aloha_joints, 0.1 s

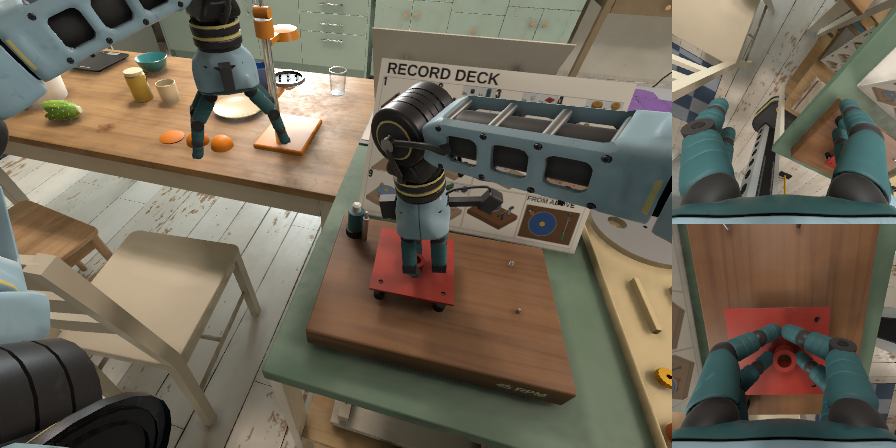R joints 112 -9 -110 69 -69 90 59, 458 53 103, 6 -25 -97, -98 -21 0, 0, tips 19 -10 127, 19 5 125, -19 20 131, -19 -19 131. L joints 126 65 -108 90 -75 105 -20, 468 380 214, -1 0 -100, 71 -70 -1, 112, tips 19 66 131, 19 -66 131, -19 -66 131, -19 66 131. Torso joints 651. Base. Camera 126 39 492, 62 31 -72, 45 -89 0
[2.196, 1.136, -1.888, 1.575, -1.318, 1.829, -0.352, 1.00, 0.019, 0.066, 0.131, 0.019, -0.066, 0.131, -0.019, -0.066, 0.131, -0.019, 0.066, 0.131, 1.958, -0.154, -1.926, 1.212, -1.197, 1.570, 1.037, 0.00, 0.019, -0.010, 0.127, 0.019, 0.005, 0.125, -0.019, 0.020, 0.131, -0.019, -0.019, 0.131, 0.651, 0.000, 0.000, 0.000]

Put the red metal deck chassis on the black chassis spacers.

[2.196, 1.137, -1.888, 1.575, -1.318, 1.829, -0.352, 1.00, 0.019, 0.066, 0.131, 0.019, -0.066, 0.131, -0.019, -0.066, 0.131, -0.019, 0.066, 0.131, 1.947, -0.153, -1.935, 1.217, -1.205, 1.556, 1.041, 0.00, 0.019, -0.010, 0.127, 0.019, 0.004, 0.125, -0.019, 0.004, 0.125, -0.019, -0.003, 0.125, 0.651, 0.000, 0.000, 0.000]
